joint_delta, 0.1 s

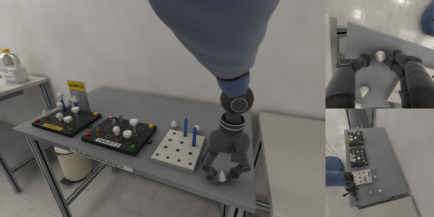R joints -7 112 -15 100 -64 18 -2, 535 -795 22, 1 1 -100, -26 97 0, 23, tips 0 -24 177, 15 22 178, -15 21 179. Torso joints 604. Base. Camera 101 -799 462, 81 38 -45, 42 -91 -2

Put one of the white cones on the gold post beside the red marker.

R499499500500500499500484t500508497i500495498m500493497 B500500500
